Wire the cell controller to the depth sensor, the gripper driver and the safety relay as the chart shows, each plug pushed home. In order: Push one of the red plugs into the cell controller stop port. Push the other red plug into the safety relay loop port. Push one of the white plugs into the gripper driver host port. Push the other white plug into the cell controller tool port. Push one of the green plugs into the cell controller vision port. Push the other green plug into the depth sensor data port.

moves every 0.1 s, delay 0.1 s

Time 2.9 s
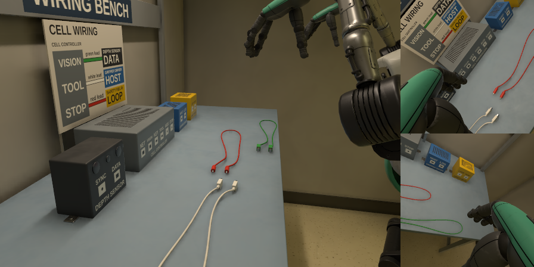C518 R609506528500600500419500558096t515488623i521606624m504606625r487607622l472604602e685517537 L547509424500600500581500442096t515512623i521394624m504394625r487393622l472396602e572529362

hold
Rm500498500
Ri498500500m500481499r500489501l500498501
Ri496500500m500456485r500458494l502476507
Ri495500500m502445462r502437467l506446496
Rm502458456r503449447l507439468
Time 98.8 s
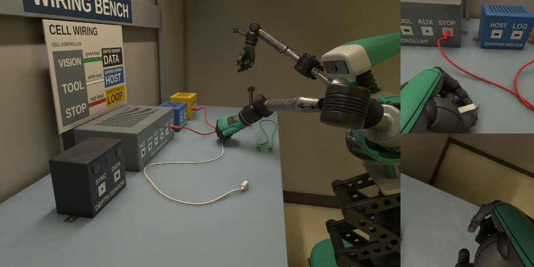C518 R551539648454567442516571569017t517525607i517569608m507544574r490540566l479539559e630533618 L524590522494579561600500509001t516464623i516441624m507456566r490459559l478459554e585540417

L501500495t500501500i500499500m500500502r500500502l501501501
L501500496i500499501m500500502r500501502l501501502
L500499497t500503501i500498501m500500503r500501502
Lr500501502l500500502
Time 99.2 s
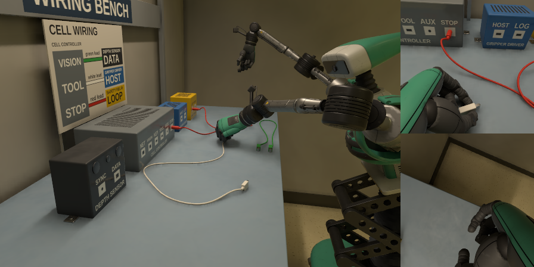C518 R551539648454567442516571569017t517525607i517569608m507544574r490540566l479539559e630533618 L524590520494579561600500509002t516465623i516439624m507456568r490459561l479460555e586540415

Lt499505501i499498500m499500505r500501505l500501504
Lt500499500i500502500
Lt499496500i500504500
hold
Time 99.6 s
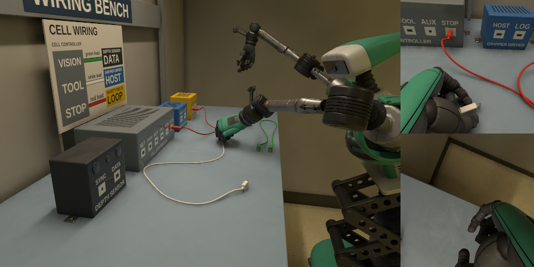C518 R551539648454567442516571569017t517525607i517569608m507544574r490540566l479539559e630533618 L524590520494579561600500509005t515467624i516438625m506456573r490460566l479461559e586540415

Lt499496500i500504500m500500501
Lt500496500i501504500
Lt500497499i500503499r500500499
Lt501491497i502508497m500500497r500500498l500499498
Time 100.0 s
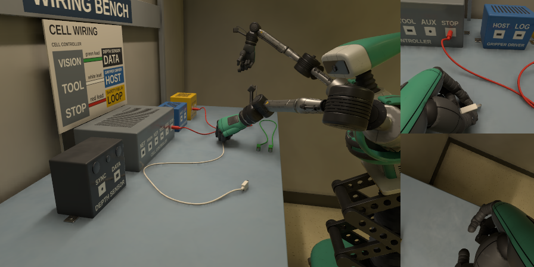C518 R551539648454567442516571569017t517525607i517569608m507544574r490540566l479539559e630533618 L524590520494579561600500509000t515464625i516442626m506456574r490460566l479461560e586540415

Lt501488495i502512495r500500497l501500497
Lt500493498i501506498r500500497l501499497
Lt500495498i500505498m500500497r500500497l501499497
Lm500500497r500500497
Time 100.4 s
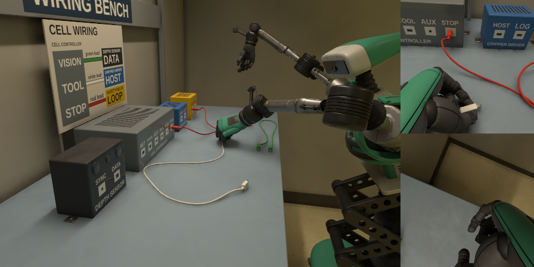C518 R551539648454567442516571569017t517525607i517569608m507544574r490540566l479539559e630533618 L524590520494579561600500509000t515463624i516443625m506456572r490460563l479461557e586540415

Lm500500497r500500497l500500498
Lm500500497l500500498
hold
Lm500500497r500499498
Ll500499499
hold
Lt501496499i501503499
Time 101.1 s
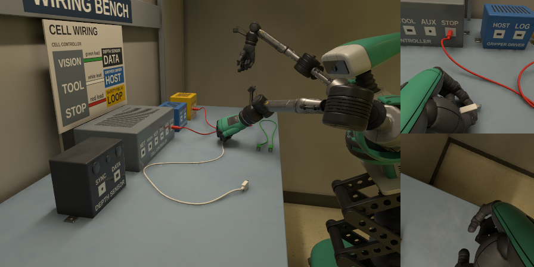C518 R551539648454567442516571569017t517525607i517569608m507544574r490540566l479539559e630533618 L524590520494579561600500509000t515464624i516442625m506456566r491459558l479459553e586540415

Lt500499500i500501500
Lt500501500i500499500m500500501r500500501l500501501
Lt500501500
Lt500502500i500498500
Lt500503500i500498500
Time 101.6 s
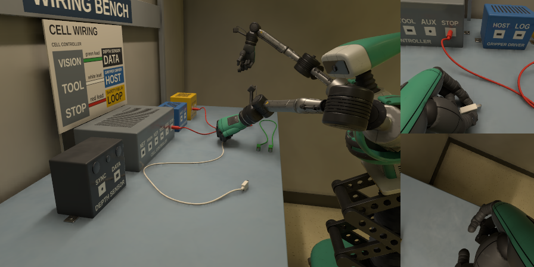C518 R551539648454567442516571569017t517525607i517569608m507544574r490540566l479539559e630533618 L524590520494579561600500509001t515465624i516441625m506456566r491459559l478460553e586540415

Lt500504500i499496500
Li499497500
hold
hold
hold
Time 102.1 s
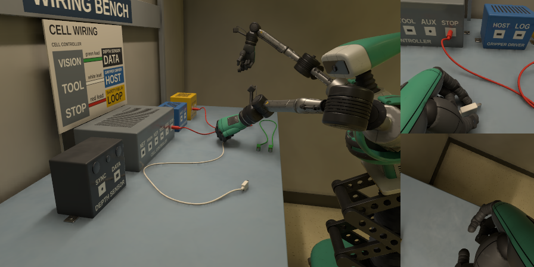C518 R551539648454567442516571569017t517525607i517569608m507544574r490540566l479539559e630533618 L524590520494579561600500509007t515469624i515437625m506456567r491459559l478460554e586540415

L500500500
hold
L500500498
L500500496t499498500i500502500m500501508r499500507l501501506
Lt499496500i500504500
hold
Lt499496500i500504500
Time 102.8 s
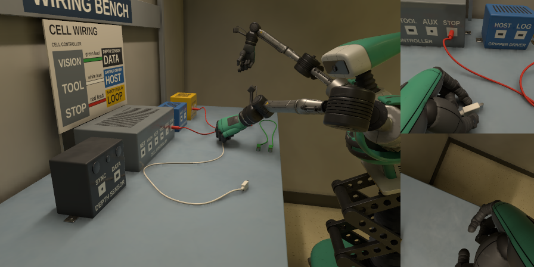C518 R551539648454567442516571569017t517525607i517569608m507544574r490540566l479539559e630533618 L524590519494579561600500509005t516467624i515439625m506457573r490460564l479461558e586540414

Lt499497500i500504500
Lt499496500i500504500
Lt500498499i501503499
Lt500492497i501507497m500500498r500500498l500500498
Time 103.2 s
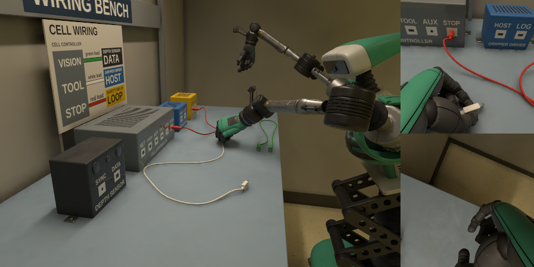C518 R551539648454567442516571569017t517525607i517569608m507544574r490540566l479539559e630533618 L524590519494579561600500509000t516465625i516442626m506457574r490459566l479461560e586540414

Lt501488495i502512495m500500497r500500497l500500497
Lt500492498i501506498
Lt500495499i501504499m500500497r500500497l501500497
Lm500500497r500500497
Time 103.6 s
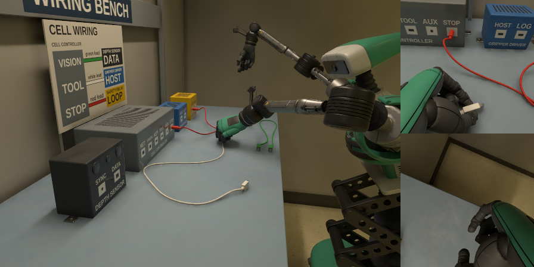C518 R551539648454567442516571569017t517525607i517569608m507544574r490540566l479539559e630533618 L524590519494579561600500509000t516464624i516443625m506457572r490460563l479461557e586540414

Li501505498m500500497l501499498
Lm500500497r500499497l500499498
hold
Lm500500497r500499498l500499498
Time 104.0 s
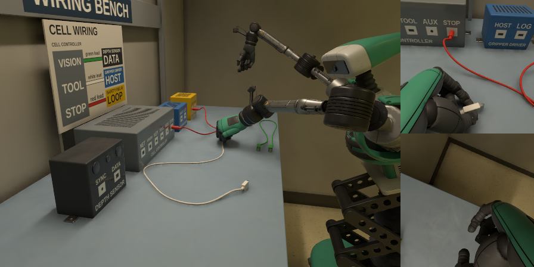C518 R551539648454567442516571569017t517525607i517569608m507544574r490540566l479539559e630533618 L524590519494579561600500509000t516464624i516443625m506456569r490459560l479460555e586540414

hold
hold
L499485501
L497470502500499498500
L494460506501493491500t500494498i500506498m500499499r500499499e501480513
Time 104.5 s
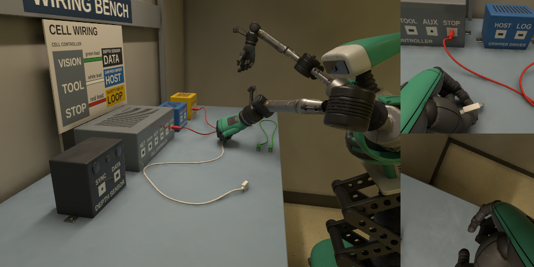C518 R551539648454567442516571569017t517525607i517569608m507544574r490540566l479539559e630533618 L524590519494579561600500509000t516464624i516443625m506456566r490459558l479459553e587540414

L490460510503486483500t500495498i500505498e496476525
L487467514505481477500t501494498i501506498
L486479516507479475500t501493498i501507498m500500499r500499499l500499499
L486489516509479474500t501491497i501509497m500500498
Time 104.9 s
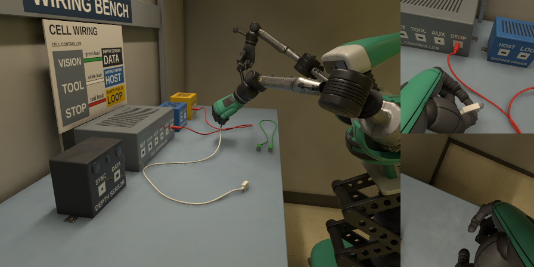C518 R551539648454567442516571569017t517525607i517569608m507544574r490540566l479539559e630533618 L521574522499577564596483522000t515464624i516443625m506455565r490458558l479459553e585532423

L486493516511479475500t501490497i501510497r500499498
L486496515513479477500t501489496i502512496l500500499
L487499515515478478500t501487496i502513495
L488502514517478479500e492507514
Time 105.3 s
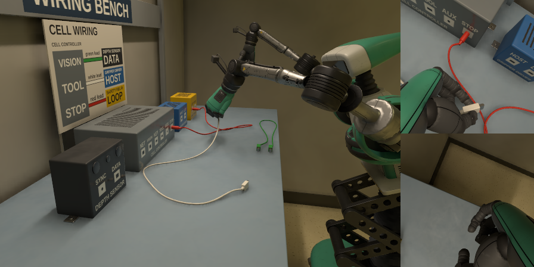C518 R551539648454567442516571569017t517525607i517569608m507544574r490540566l479539559e630533618 L515569530505564577568442544000t515463624i516443625m507455563r490457556l478458551e580532435

L488503514519479480500t502487496i502513495
L488505514520479482500
L488507515521479484500
L487510515523478486500t502488496i502512496
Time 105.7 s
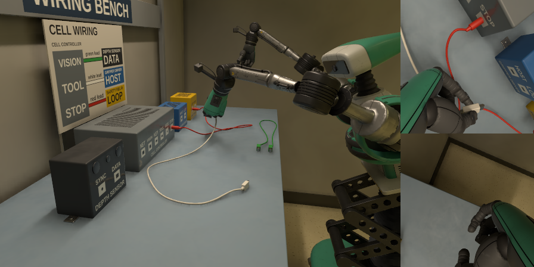C518 R551539648454567442516571569017t517525607i517569608m507544574r490540566l479539559e630533618 L510569537494541591533415541000t515463624i516443625m507455563r490457556l478458551e576536440

L485513515524478487500t502487495i502513495e495515497
L480518515525479489500e493519500
L475522515523481492500e492521505
L475523511516487496500e492520509
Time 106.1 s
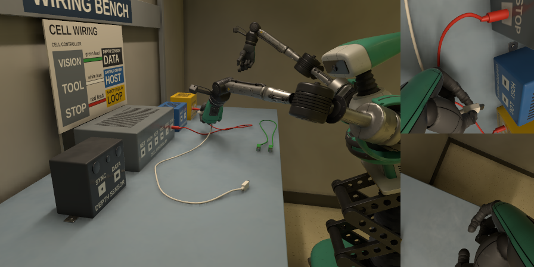C518 R551539648454567442516571569017t517525607i517569608m507544574r490540566l479539559e630533618 L503573543473516595508402519000t515463624i516443625m507455563r490457556l478458551e573543440

L479517507508494499500
L489509503
L497504501t501489497i502512496
Lt501491497i502510496
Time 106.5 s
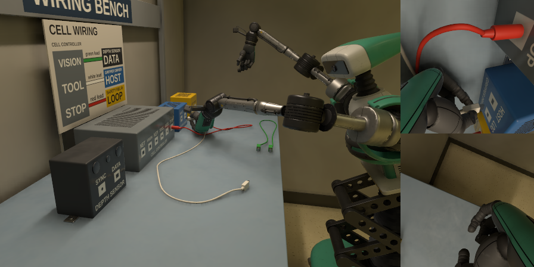C518 R551539648454567442516571569017t517525607i517569608m507544574r490540566l479539559e630533618 L493581548459500591500400500000t515463624i516443625m507455563r490457556l478458551e571550443

L500500500500500500500t500495499i501506498
Lr500500501
L497499500499499498500t501494498i501507498l500500501
L493498501497498497500t501493498m500500501
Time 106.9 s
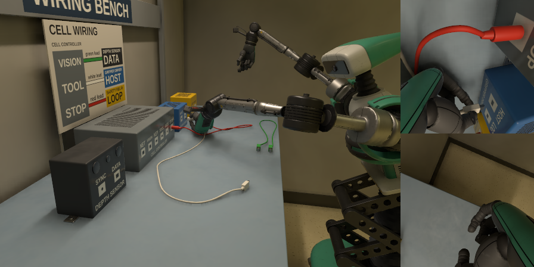C518 R551539648454567442516571569017t517525607i517569608m507544574r490540566l479539559e630533618 L492581548458500591500400500000t515464624i516443625m507455563r490457556l478458551e571551444

L491498501
L492500501499499499500
L494500501
L495499501
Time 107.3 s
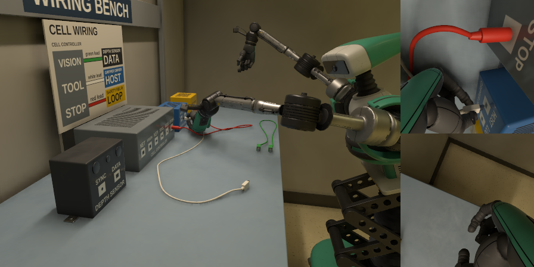C518 R551539648454567442516571569017t517525607i517569608m507544574r490540566l479539559e630533618 L489581548457504590497400503000t515464624i516443625m507455564r490457557l478458552e570551448

L495498501
L496498501500500500500
L497498501t501492498i501509497m500500499
Lt502490497i502511496r499500499l501500499
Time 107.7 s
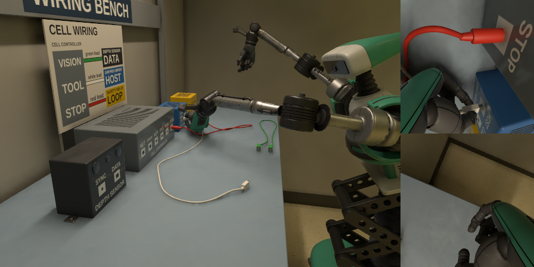C518 R551539648454567442516571569017t517525607i517569608m507544574r490540566l479539559e630533618 L488581549457504590497400503000t514463624i516443625m507455564r490457557l478458552e570552450

L498499500t502488496i502513495
Lt502487496i502515495
Lt503485495i503516494
Lt503481493i504520492
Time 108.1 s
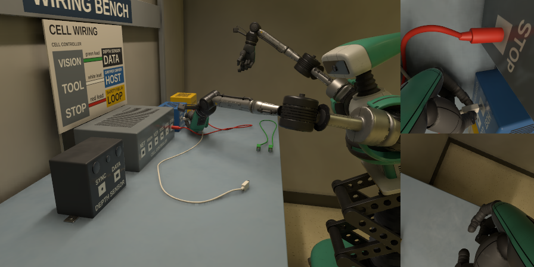C518 R551539648454567442516571569017t517525607i517569608m507544574r490540566l479539559e630533618 L487581549457504590496400503000t514463624i516443625m507455563r490457556l478458551e570552450

L497499499502500501500t505471486i506530484
L496498499503501501500t505471485i504532482
L494496500i501533481
L494495501t507472486i505533482
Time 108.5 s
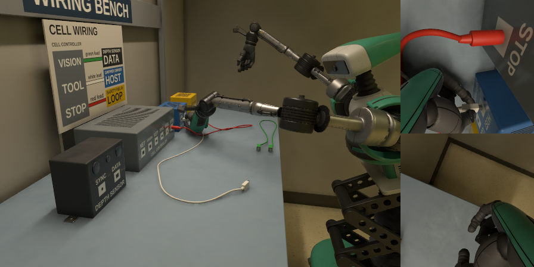C518 R551539648454567442516571569017t517525607i517569608m507544574r490540566l479539559e630533618 L487581549458502591497400501000t513460623i518442626m507455563r489457556l478458551e569553449

L494494502
L493494502
L491493502
L490493503
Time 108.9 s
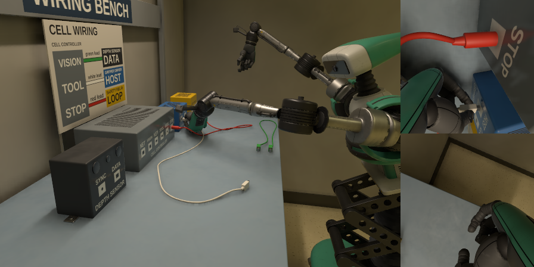C518 R551539648454567442516571569017t517525607i517569608m507544574r490540566l479539559e630533618 L486581549458503591496400501000t511460622i516442626m507455563r489457556l478458551e569554451

L489493504
L489492504
hold
L492494502
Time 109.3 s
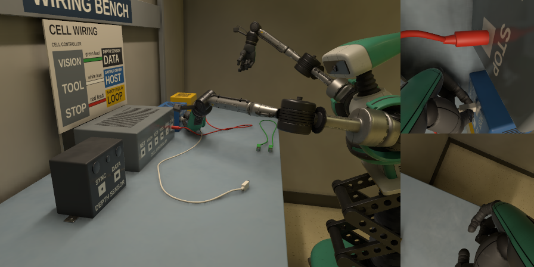C518 R551539648454567442516571569017t517525607i517569608m507544574r490540566l479539559e630533618 L485580549459503591495400501000t511459622i516441626m507455563r489457556l478458551e569554453

L492494502
hold
L493494502
L496495501
L499497500
L502498500
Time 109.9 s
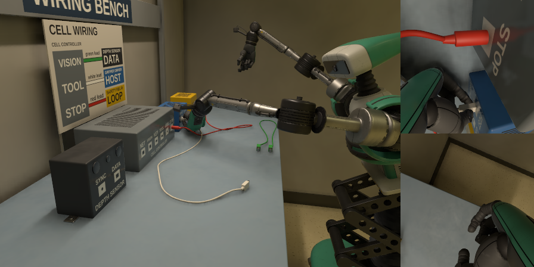C518 R551539648454567442516571569017t517525607i517569608m507544574r490540566l479539559e630533618 L485580549459503591496400501000t511459622i516441626m507455563r489457556l478458551e569554453

L504499499
Lt507472486
hold
hold
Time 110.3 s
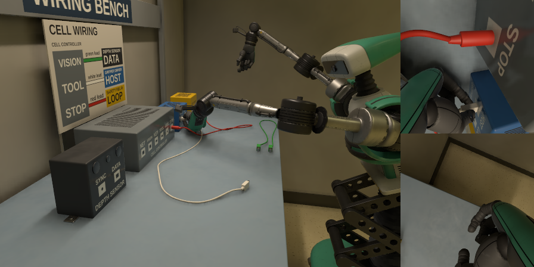C518 R550539648454567442516571569017t517525607i517569608m507544574r490540566l479539559e630533619 L485580549458502591497400500000t513460623i516442626m507455563r489457556l478458551e569554451

Lt502485494i503518493
L501499500t501500500i500501500
Lt500501500i500499500
L502498498t501501500i500499500
L508497486t500501499i500499499
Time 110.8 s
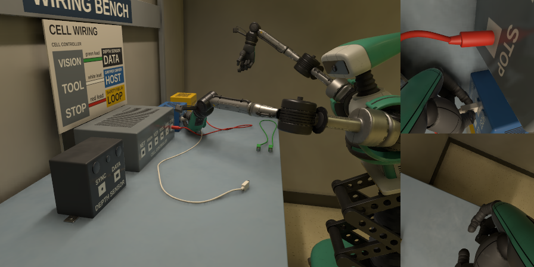C518 R551539648454567442516571569017t517525607i517569608m507544574r490540566l479539559e630533618 L486580549458502591497400500000t513462623i516439626m507455563r489457556l478458551e569554451

L516493473t500502500i500498500e507488465
L524481465497504501500t501509501i500493499m500500503r500502503l500501503e512482458
L529469466493510502500t501510501i499494499m500501504r501503504e515481462
L525466474486520506500m500501508r500502507l501502506e509483483
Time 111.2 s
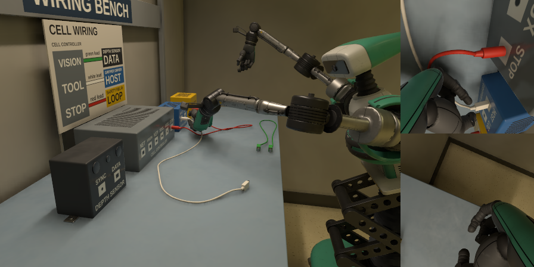C518 R551539648454567442516571569017t517525607i517569608m507544574r490540566l479539559e630533618 L491577540459502591498400502004t513465623i516437626m507455564r490457557l478459551e572549439

L517466481480528509500t501504501r500501505l501501504
L512471478477532513500r500500504l500500503
L511477468478533515500m500500502l500500502
L512483455481533518500m500500502r500500502
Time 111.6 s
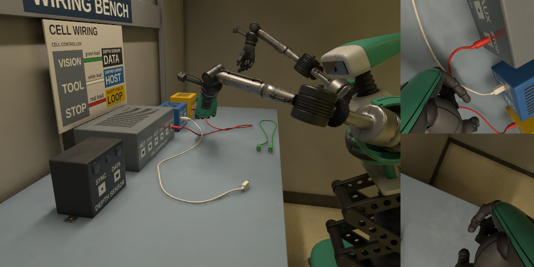C518 R551539648454567442516571569017t517525607i517569608m507544574r490540566l479539559e630533618 L501565530491524597515404525014t514473624i515432625m507457571r490460563l479460557e574543436

L512487445483533520500r500500502
L512491438485532521500m499500502l500500501e514495470
L512494435488530521500e518498463
L512497434491527520500
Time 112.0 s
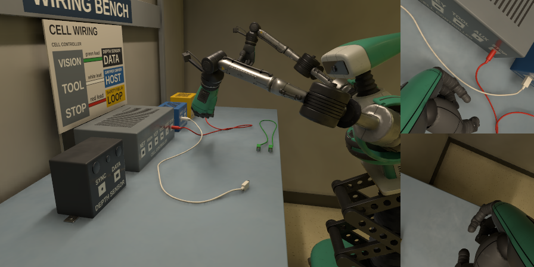C518 R551539648454567442516571569017t517525607i517569608m507544574r490540566l479539559e630533618 L508560504526552582558424530013t514473625i515432625m506457573r490460566l478460559e578541428

L511500433493524519500
L510502432496522518500m500499501
L510503432497521517500l501501501e526514463
L511505433499521517500
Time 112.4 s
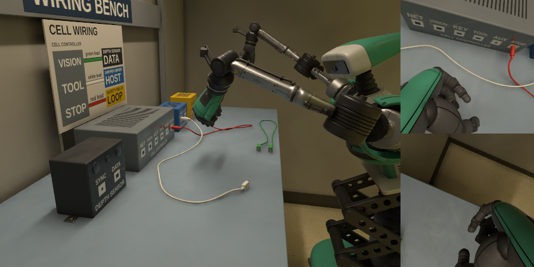C518 R551539648454567442516571569017t517525607i517569608m507544574r490540566l479539559e630533618 L512561475535566566583446510014t514473625i515432625m506457574r490460566l478460559e587545411

L511505434500521517500
L511509433501522517500
L511511434502522518500
L511514436504522518500
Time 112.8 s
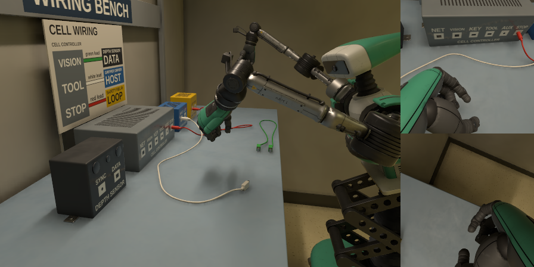C518 R551539648454567442516571569017t517525607i517569608m507544574r490540566l479539559e630533618 L517565446536575556593469482014t514473625i515432625m506456574r490460566l479461560e598552398

L511517439505522517500
L511522443506521516500
L510525448507518514500
L509525458504512508500
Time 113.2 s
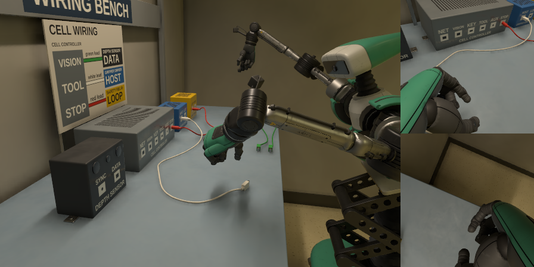C518 R551539648454567442516571569017t517525607i517569608m507544574r490540566l479539559e630533618 L521573421533579552588494453014t514473625i515432625m506456574r490460566l479461560e604559393

L507522471501505503500
L504513486
L501505496500500500500
Le500495499
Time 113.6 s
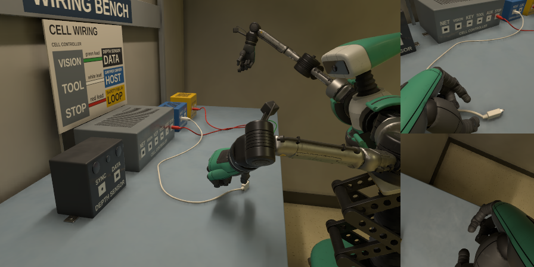C518 R551539648454567442516571569017t517525607i517569608m507544574r490540566l479539559e630533618 L524580411533579552584500446014t514473625i515432625m506456574r490460566l479461560e605561392

hold
hold
L501500500
L502500501
L508502510
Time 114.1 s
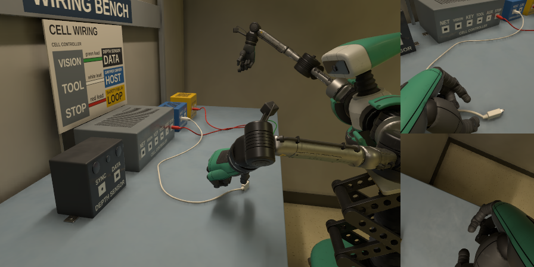C518 R551539648454567442516571569017t517525607i517569608m507544574r490540566l479539559e630533618 L523580411533579552584500446014t514473625i515432625m506456574r490460566l479461560e605560392

L514506519
L516514522
L515519520t500496500
L510519513t500494500i500503501
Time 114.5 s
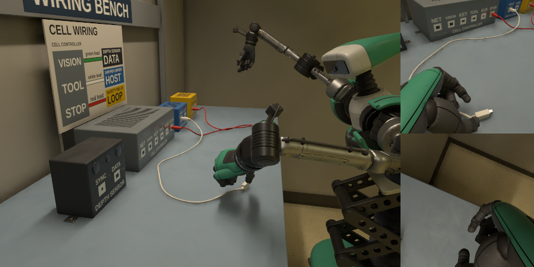C518 R551539648454567442516571569017t517525607i517569608m507544574r490540566l479539559e630533618 L528584417533579552584500446014t514473625i515432625m506456574r490460566l479461560e612563388

L505514506
L502508502t500494499i500504500
Lt501495500i501507500
Lt500495500i501507500
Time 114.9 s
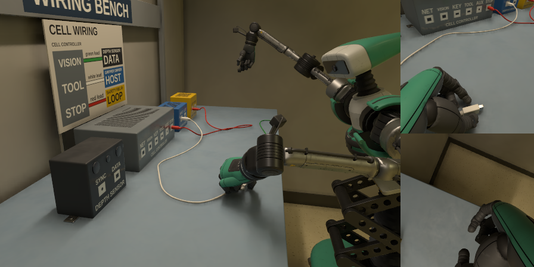C518 R551539648454567442516571569017t517525607i517569608m507544574r490540566l479539559e630533618 L531590421533579552584500446006t515467625i515435626m506456574r490460566l479461560e616564387

Li501506500
Lt500495500i501507500
Lt500497499i500504499
Lt500491497i501509497m500500498r500500498l500499498
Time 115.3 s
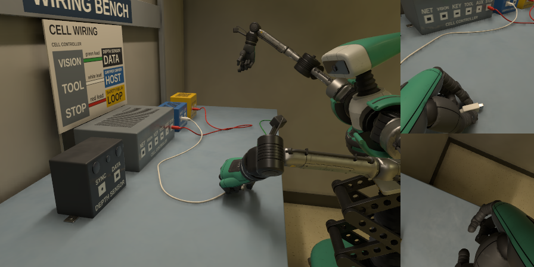C518 R551539648454567442516571569017t517525607i517569608m507544574r490540566l479539559e630533618 L531590421533579552584500446000t515463625i516441626m506456574r490460566l479461560e617564387

Lt501486494i502514494m500500497r500500497l500500497
L500497500t500491497i501509497m500500497l501500497
L499485502t500493498i501506498m500500497r500500497l501500497
L496471505500499500500m500500497r500500497
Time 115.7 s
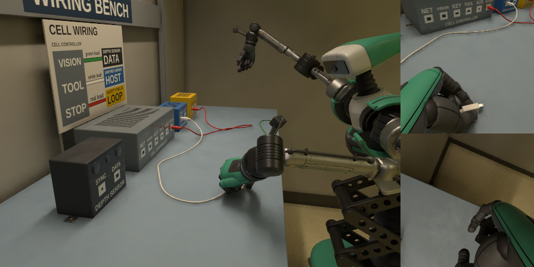C518 R551539648454567442516571569017t517525607i517569608m507544574r490540566l479539559e630533618 L531590421533579552584500446000t515462624i516443626m506456572r490460564l479461558e616564387

L492464512497492495500m500500497l500500498
L488465519494485489500m500500497r500500497l500500498
L484472526493480484500t501492497i501508497m500500497l500499498
L482479530493477482500t501491497i502509497m500500497r500499498
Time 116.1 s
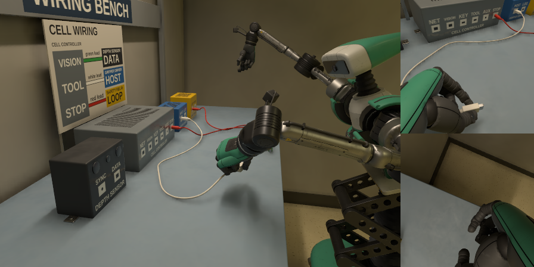C518 R551539648454567442516571569017t517525607i517569608m507544574r490540566l479539559e630533618 L528577425534578552589491456000t515463625i516442626m506456569r490460561l479461555e613562388

L480486532495474480500t501489496i502511496m500500497r500499498l500499498
L478490534497473479500t501488496i502512496m500500497
L478494534499473478500t502487495i502513495m500500497r500499498e474485518
L479497533500473478500t501485495i502515495m500499498l500499499e475484520
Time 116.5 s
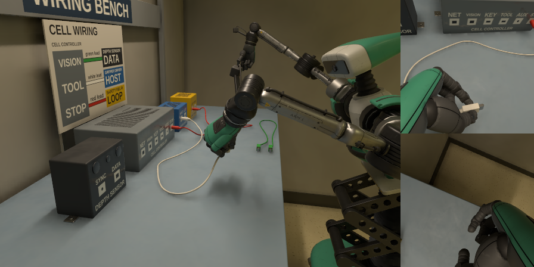C518 R551539648454567442516571569017t517525607i517569608m507544574r490540566l479539559e630533618 L519570439536572559592462491000t515462624i516442626m506456565r490459558l479460552e603557394

L480498532503473478500e476487520
L480500532505473479500i502515494r499499499e478491521
L481501531507473479500t502486495e480494519
L481501531509473480500e482495519
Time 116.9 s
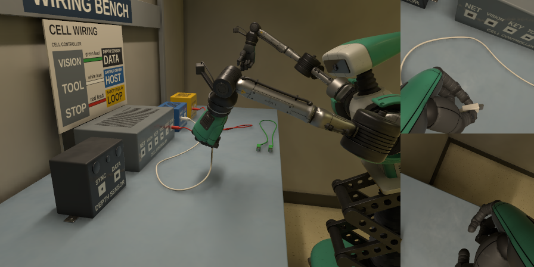C518 R551539648454567442516571569017t517525607i517569608m507544574r490540566l479539559e631533619 L510569453531559574572434522000t515462624i516442626m506455563r490458557l478459551e592551403

L482504530511473481500e487498515
L482504531513473482500
L482506532515473484500
L481508532516473485500
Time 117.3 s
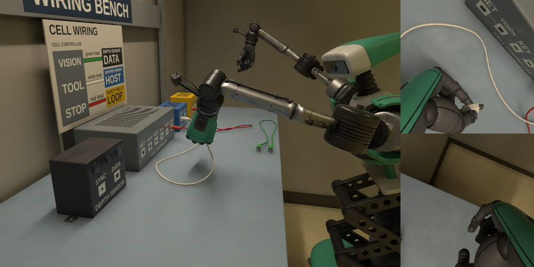C518 R551539648454567442516571569017t517525607i517569608m507544574r490540566l479539559e630533618 L503569465516543589543416533000t515462624i516442625m506455563r490458556l478459551e586550410

L480511531518473487500
L478513529519473489500
L476517527520474491500
L473519524519475493500e496511503
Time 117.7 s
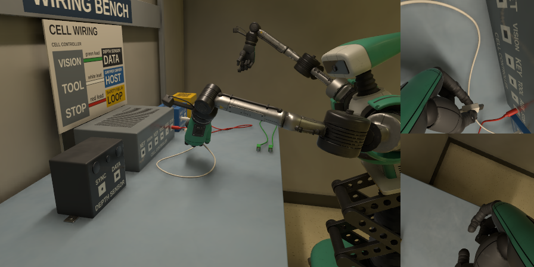C518 R551539648454567442516571569017t517525607i517569608m507544574r490540566l479539559e630533619 L492573481481517597510402519000t515462624i516442625m506455563r490458556l478459551e583554412

L475519517513483496500
L479516510507492498500
L488510504
Lt502488496i502512496r500499499
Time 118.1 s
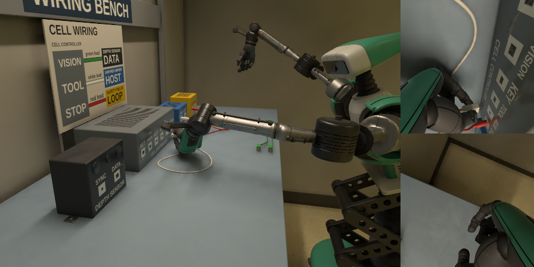C518 R551539648454567442516571569017t517525607i517569608m507544574r490540566l479539559e630533618 L480580489459501591500400500000t515462624i516442625m506455563r490458556l478459551e580559416

L500499500500499501500t502492498i501508498
Lt502494498i501506498r500499500
Lm500501501r500500501
Lt501494498l500500501
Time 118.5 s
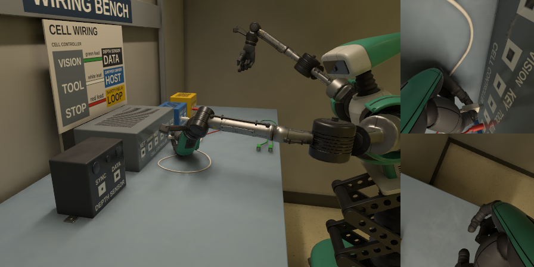C518 R551539648454567442516571569017t517525607i517569608m507544574r490540566l479539559e630533618 L479581489458500591500400500000t516462624i516442626m506455563r490457556l478458551e580559416

L499499500t501493498i501507498
L494498501498500497500
L489498503497501495500i501508498
L489498504
